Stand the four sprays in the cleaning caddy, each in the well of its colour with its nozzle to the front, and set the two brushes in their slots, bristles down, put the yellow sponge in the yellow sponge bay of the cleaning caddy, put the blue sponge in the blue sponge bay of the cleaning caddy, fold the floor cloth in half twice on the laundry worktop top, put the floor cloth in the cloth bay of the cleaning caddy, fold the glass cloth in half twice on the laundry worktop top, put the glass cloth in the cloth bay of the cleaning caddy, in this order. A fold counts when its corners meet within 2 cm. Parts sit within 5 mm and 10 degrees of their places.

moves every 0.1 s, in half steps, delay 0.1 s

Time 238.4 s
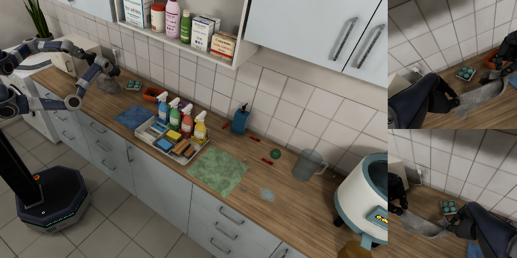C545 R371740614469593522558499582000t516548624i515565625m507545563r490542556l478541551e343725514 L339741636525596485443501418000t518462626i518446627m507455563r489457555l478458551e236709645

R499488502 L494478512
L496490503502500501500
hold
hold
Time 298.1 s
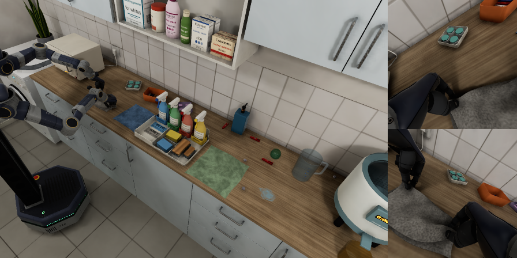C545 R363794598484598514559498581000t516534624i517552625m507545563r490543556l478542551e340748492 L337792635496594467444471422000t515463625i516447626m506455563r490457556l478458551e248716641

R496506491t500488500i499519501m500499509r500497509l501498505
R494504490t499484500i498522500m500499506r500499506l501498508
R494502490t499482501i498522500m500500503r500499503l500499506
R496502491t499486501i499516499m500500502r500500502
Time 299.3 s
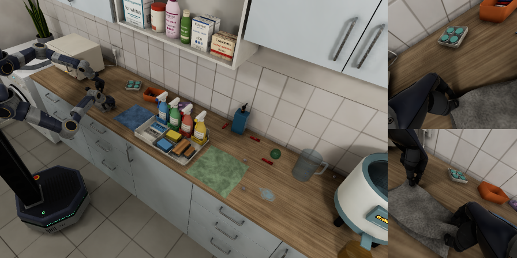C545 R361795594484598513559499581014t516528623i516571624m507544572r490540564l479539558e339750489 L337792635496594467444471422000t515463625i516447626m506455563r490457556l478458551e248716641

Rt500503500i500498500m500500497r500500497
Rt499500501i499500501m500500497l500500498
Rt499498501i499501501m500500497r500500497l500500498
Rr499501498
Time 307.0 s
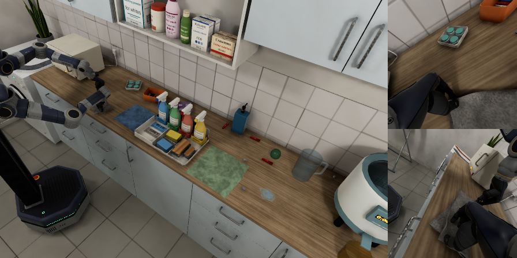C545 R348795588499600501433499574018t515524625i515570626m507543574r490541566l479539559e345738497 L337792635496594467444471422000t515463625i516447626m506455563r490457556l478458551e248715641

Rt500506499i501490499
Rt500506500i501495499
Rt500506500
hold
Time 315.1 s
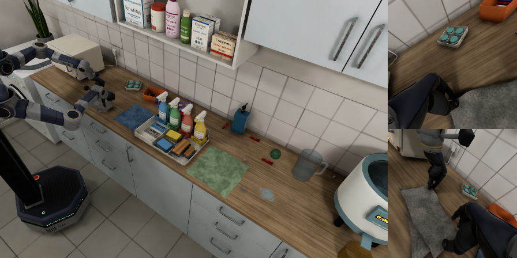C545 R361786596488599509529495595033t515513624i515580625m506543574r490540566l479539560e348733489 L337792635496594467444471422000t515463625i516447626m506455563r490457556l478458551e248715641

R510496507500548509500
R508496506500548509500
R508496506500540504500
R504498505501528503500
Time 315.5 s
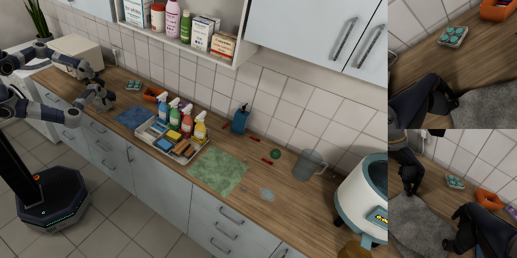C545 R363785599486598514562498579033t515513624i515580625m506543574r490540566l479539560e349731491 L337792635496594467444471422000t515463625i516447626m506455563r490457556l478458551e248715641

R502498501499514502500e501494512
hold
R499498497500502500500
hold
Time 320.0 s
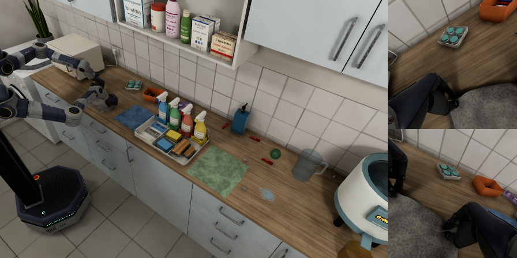C545 R365795601483598512573504569000t517531624i524547624m506544569r490540561l479539555e346734498 L337792635496594467444471422000t515463625i516447626m506455563r490457556l478458551e248715641

Ri498488495m500500497r500501497l500501498
Rt502515496i500487494m500500497l500501498
Rt502516496
R499500497m500501498r500501499l500501499 L499496497
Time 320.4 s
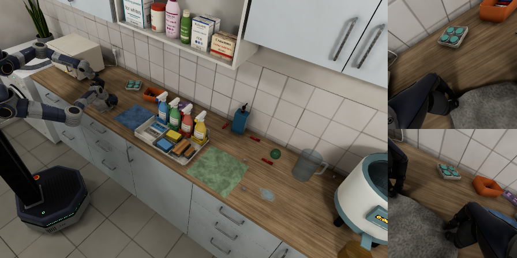C545 R365795601483598512573504569000t515531625i522546624m506544565r490540558l478540552e346734498 L337792635496594467444471422000t515463625i516447626m506455563r490457556l478458551e248715641

R500492500500496500500l500501499 L497488496504500497500
R504480502498492499500m500501499r500501499e503484506 L497480496506500497500
R506468505499490497500r500501499e506476510 L497472496507500495500
R507462508499488497500 L497466494508500493500
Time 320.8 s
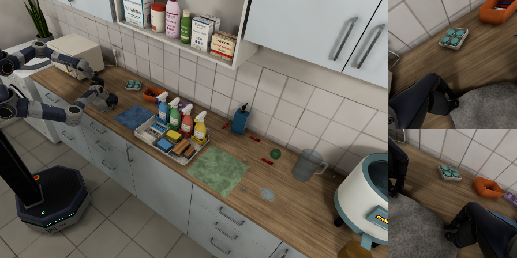C545 R366793601482598511571505571000t513531625i518546624m506545563r490541557l478542551e347733498 L337790635497595469444473422000t515463625i516447626m506455563r490457556l478458551e247713642

R506460510499488497500t503517495r499502499 L497462494510500494500
R506458510501488498500 L497462494510500494500
R506458510501490498500 L497462496510500494500
R509458509499490497500 L497462496510500494500
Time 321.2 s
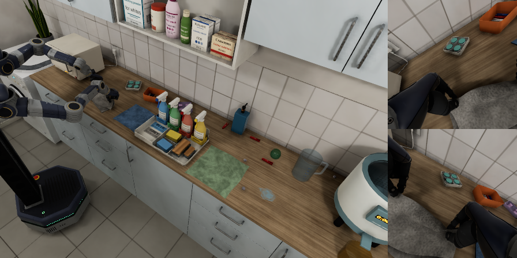C545 R367785604483598509564504577000t514531625i518546624m506545563r490543556l478542551e348728500 L337782634502597476443482420000t515463625i516447626m506455563r490457556l478458551e245709643

R508458511501492498500 L499460497510500494500
R508456511501494498500e498492508 L500460500508500493500e497476501
R509456509501496498500e502474514 L500460500508500493500
R508454511504498497500 L500458500510500494500
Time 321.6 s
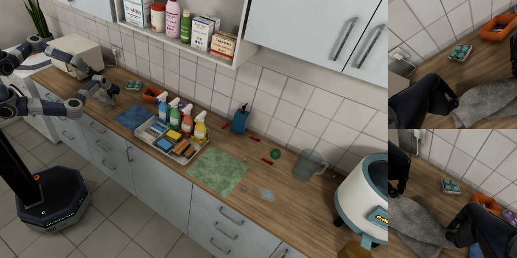C545 R370776606484598508559503581000t514531625i518546624m506545563r489543556l478542551e348725503 L337774635507598483442490419000t515463625i516447626m506455563r490457556l478458551e243704643

R508452511 L502458501509500496500
R506458510503500499500 L500462500507500495500
R506464510504500497500 L500468500505502494500
R505472507 L500478500505502496500
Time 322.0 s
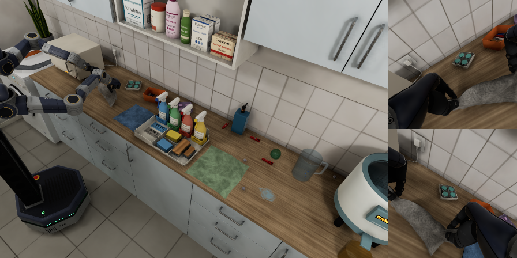C545 R372766609485598510558500581000t514531625i518546624m506545563r489543556l478542551e349719505 L338765635512599490442498419000t515463625i516447626m506455563r490457556l478458551e242699643

R502486501 L500488500503500499500
hold
hold
hold
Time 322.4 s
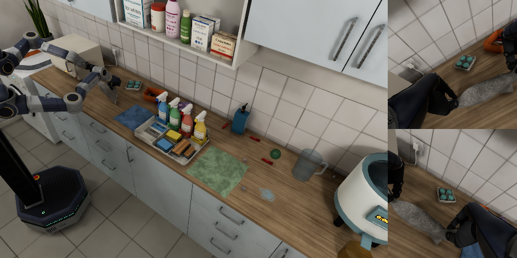C545 R373763611486598511558499581000t514531625i518546624m506545563r489543556l478542551e349718506 L338763636513599491441501419000t515463625i516447626m506455563r490457556l478458551e241698643

hold
hold
hold
hold
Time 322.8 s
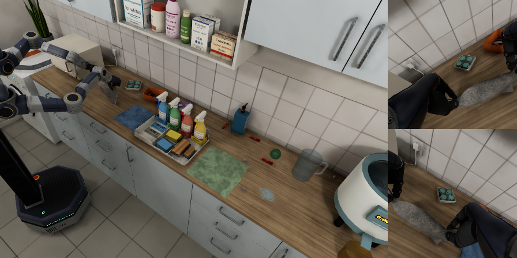C545 R373763611486598511558499581000t514531625i518546624m506545563r489543556l478542551e349718506 L338763636513599491441501419000t515463625i516447626m506455563r490457556l478458551e241698643

hold
hold
hold
hold
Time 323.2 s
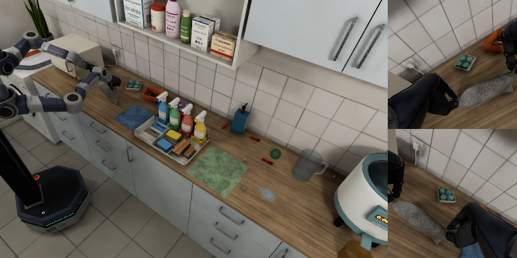C545 R373763611486598511558499581000t514531625i518546624m506545563r489543556l478542551e349718506 L338763636513599491441501419000t514463625i516447626m506455563r490457556l478458551e241698643

hold
hold
hold
hold
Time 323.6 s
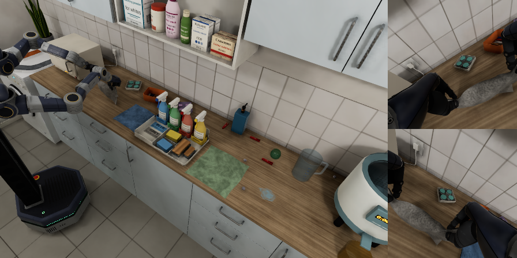C545 R373763611486598511558499581000t514531625i518546624m506545563r489543556l478542551e349718506 L338763636513599491441501419000t514463625i516447626m506455563r490457556l478458551e241698643

hold
hold
hold
R497500496 L498500495
R492508489501500498500 L493508487504500497500
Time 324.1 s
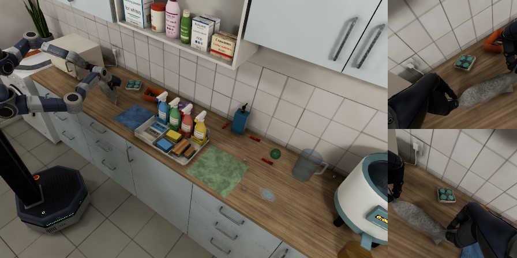C545 R373763611486598511558499581000t514531625i518546624m506545563r489543556l478542551e349718506 L338763636513599491441501419000t514463625i516447626m506455563r490457556l478458551e241698643

R488520480505500496500 L488520480506500497500
R484530471507500495500 L482530475507500495500
R479536467507500495500e507524456 L478536468507500495500e502518501
R476540465507500495500e505526455 L477540463507500495500e504520500
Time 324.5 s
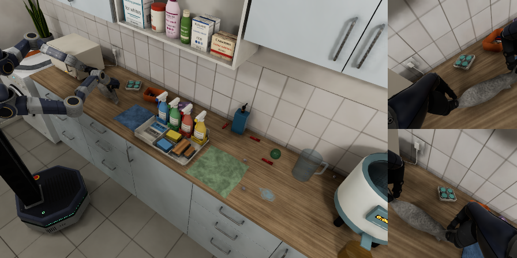C545 R371767607489598514558495581000t514531625i518546624m506545563r489543556l478542551e350721500 L336767633515599495441505419000t514463625i516447626m506455563r490457556l478458551e241701644

R476542465507500495500e501532455 L477540463507500495500e507528499
R476542465506500497500e497534458 L476542465507500495500e507534499
R476542465506500497500e494534459 L476542465507500495500e508534497
R476542465506500497500 L476542465506500497500e508536497
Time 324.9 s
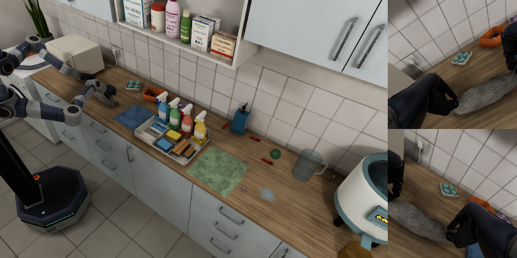C545 R366776600493598519558488580000t514531625i518546624m506545563r489543556l478542551e350727490 L331776625520598501442512420000t514463625i516447626m506455563r490457556l478458551e241706644

R476540465506498497500 L476540465506500497500e508534497
R476536465506498497500 L474536464506500497500e509534496
R474530464505500496500 L474532464506500497500e513532493
R474526464505500496500 L474526464505500496500e511530492
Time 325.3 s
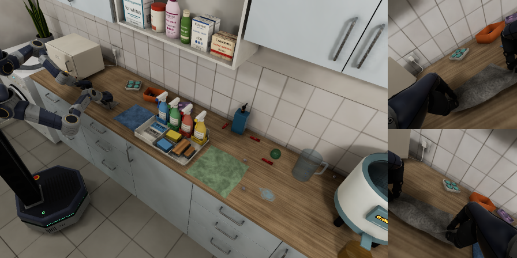C545 R361785593496597524557483580000t514531625i518546624m506545563r489543556l478542551e348736480 L326785618523597505442518420000t514463625i516447626m506455563r490457556l478458551e243714643

R474524464505500496500 L474522464505500496500e511528492
R474520464506500497500 L474520464505500496500
R474518464 L476518465505500498500
R476516467504500497500 L476516467505500498500
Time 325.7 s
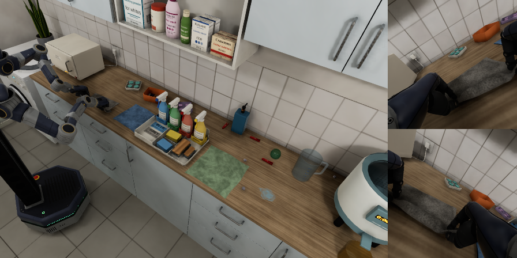C545 R355790585499596528557478579000t514531625i518546624m506545563r489543556l478542551e343744471 L320790611526596509443523421000t514463625i516447626m506455563r490457556l478458551e245720641

R482512475504500497500 L480514474
R490506485 L488508485
hold
hold
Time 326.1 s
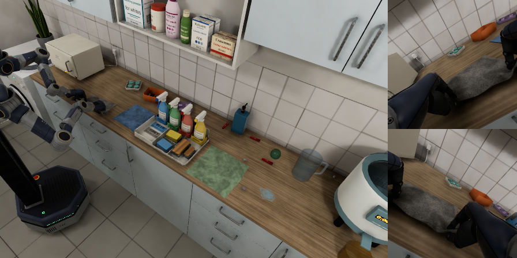C545 R351793580500595530557475579000t514531625i518546624m506545563r489543556l478542551e338749465 L316793605527596511443525422000t514463625i516447626m506455563r490457556l478458551e247725640

hold
hold
R496498498
R498498499 L499498502
R505490507 L504490509e500486504
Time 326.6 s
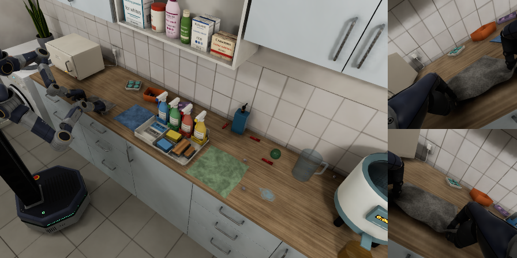C545 R351793580500595530556475579000t514531625i518546624m506545563r489543556l478542551e338749465 L316793605527596511443525422000t514463625i516447626m506455563r490457556l478458551e247725640

R511478517497500501500 L511478517497500501500e495474509
R519466528494500503500e536456539 L519464528495500502500e487464511
R525456538493500505500e541444551 L525456538494500503500e481456510
R529450544493500505500e536442557 L529450544493500505500e480452512
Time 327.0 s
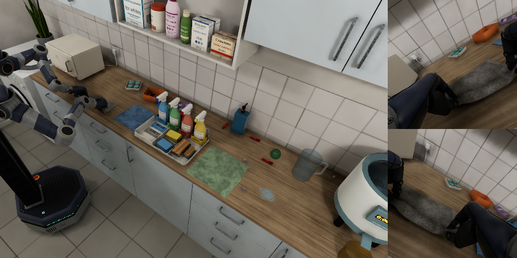C545 R355788585498596527557479579000t514532625i518546624m506545563r489543556l478542551e343744470 L320788610526596509443522421000t514463625i516447626m506455563r490457556l478458551e245720641

R529448544494500503500e528444558 L529448544493500505500e483452511
R530448545494500503500 L530448547493500505500e485452508
R532452546493502505500 L532452546493500505500
R533456549493502505500 L535456550494500503500
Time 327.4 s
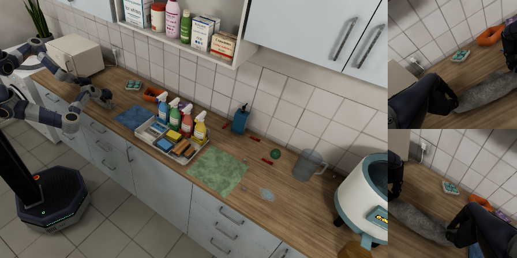C545 R362777595494598521558486580000t514532625i518546624m506545563r489543556l478542551e350731482 L327777621521598503442515420000t514463625i516447626m506455563r490457556l478458551e241709644

R536460553494500503500 L536460553494500503500
R538466556494500503500 L537466555494500503500e500472500
R540470557494500503500 L540470557494500503500e511476497
R542472558495500504500 L542472558494500503500e516484495
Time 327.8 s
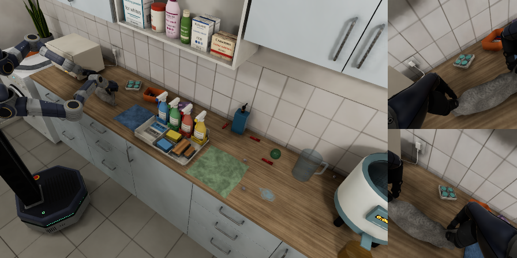C545 R370769607491598516559493581000t514531625i518546624m506545563r489543556l478542551e350723497 L335769633518598498442509419000t514463625i516447626m506455563r490457556l478458551e240703644

R543476556496500503500 L540476557494500503500
R538484552497500501500e464474587 L538482553496500503500
R531494541 L531494544
R512516511504502497500 L510516515504500497500
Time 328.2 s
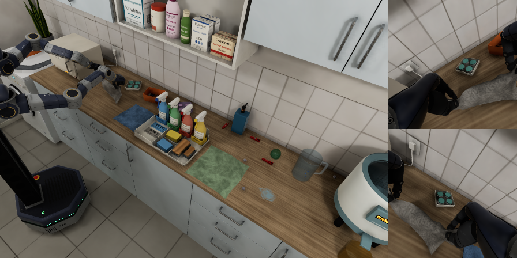C545 R379765620488598513558497581000t514531625i518546624m506545563r489543556l478542551e344718516 L344765645515599494442504419000t514463625i516447626m506455563r490457556l478458551e244700643

R490538481507502495500 L489534483507500495500
R480542465509502491500 L478540468510500494500
R477542461508500493500 L477540463510500494500e496522503
R477542463507500495500 L476542465507500495500
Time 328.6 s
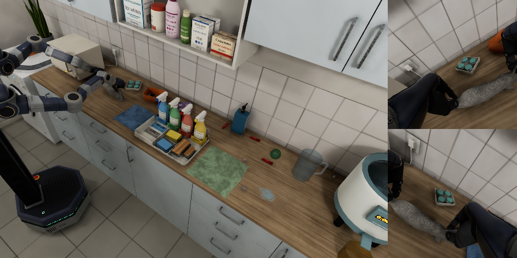C545 R377773617492598517559490580000t514531625i518546624m506545563r489543556l478542551e345722512 L343773643519598499442510419000t514463625i516447626m506455563r490457556l478458551e244705643

R475542466507500495500 L475542466507500495500
R475540466506500497500 L475542466506498497500
R476540465506500497500e503526459 L476540465506500497500
R474536464506500497500 L477534463506500497500
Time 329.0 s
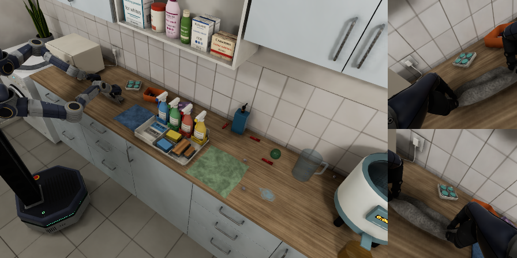C545 R372782610496597522558484580000t514532625i518546624m506545563r489543556l478542551e347729501 L337782636522597504443516420000t514463625i516447626m506455563r490457556l478458551e242711643

R472530463506500497500 L475530462505500496500e499526497
R475524462 L474526464505500496500e502522496
R475522462504498497500 L474522464506500497500
R474520464505498496500 L474520464
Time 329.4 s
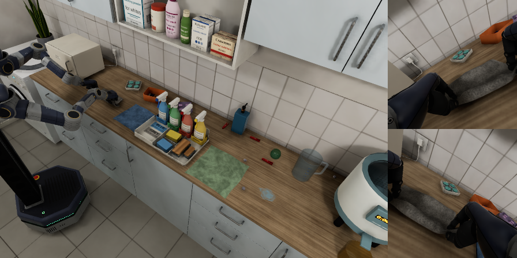C545 R367789603498596526558480579000t514532625i518546624m506545563r489543556l478542551e347735491 L332789628525596508443521420000t514463625i516447626m506455563r490457556l478458551e241717643

R474520464504500497500 L476518465504500497500
R476516467504500497500 L478516468505500496500
R482512475504500497500 L482512475504500497500e505516494
R490506485 L490508485e505504498
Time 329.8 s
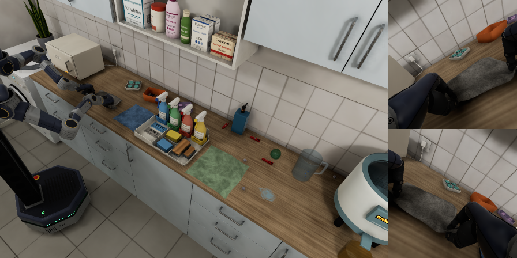C545 R362793596501596530557475579000t514532625i518546624m506545563r489543556l478542551e344743482 L327793621528596511444525421000t514463625i516447626m506455563r490457556l478458551e241723642

L497502494
R498500499
hold
hold
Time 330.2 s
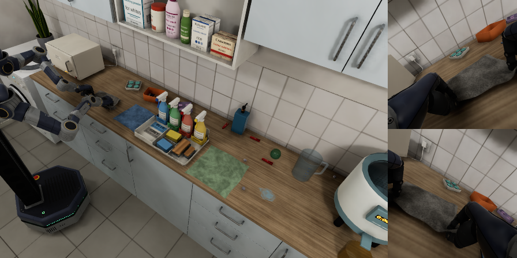C545 R361793595501595530557475578000t514532625i518546624m506545563r489543556l478542551e343745480 L327793620528596511444525421000t514463625i516447626m506455563r490457556l478458551e242724641

hold
R493498492 L495500493
R490500485 L492500489
R487500482e497504485 L490500485
R485500481e498502483 L486500484
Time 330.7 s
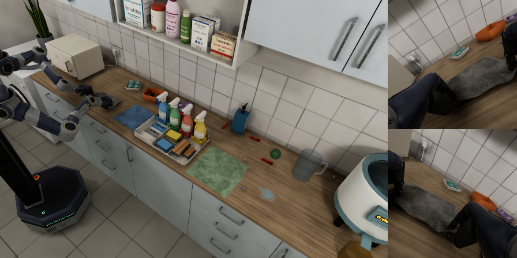C545 R360793593501595530557475578000t514532625i518546624m506545563r489543556l478542551e343745478 L326793619528595511444525421000t514463625i516447626m506455563r490457556l478458551e242724641

R483500480502500501500 L487502482
R486500479 L489502483
R487502482 L490500485
R490500485 L491500486
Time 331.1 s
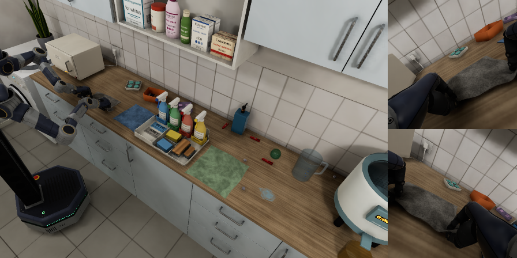C545 R357794589500595531557475578000t513532625i518546624m506545563r489543556l478542551e341747474 L323794616528596511444525421000t514463625i516447626m506455563r490457556l478458551e242725641

R492500489
R496500495 L497500496
hold
hold
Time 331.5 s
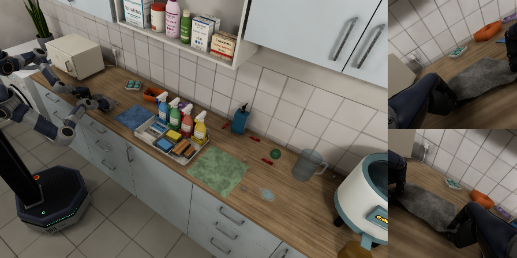C545 R356794587501595531557475578000t513532625i518546624m506545563r489543556l478542551e340748472 L322794614528595511444525421000t514463625i516447626m506455563r490457556l478458551e242726641

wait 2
Rt503514496i502491496m500500501r500500501 Lt502487495i502513495m500500501r500500501
Rt502504499i499506501m500499505r501498503l501498502 Lt501499498i500500499m500501505r500501502l500500502
Rt501492500i497521503m500499509r501497508l501497505 Lt501513499i499484500m500501509r500501505l501503505
Rt501487500i496523501m500501508r500498505l501498508 Lt501518500i499484500m500501509r500502505l501504506
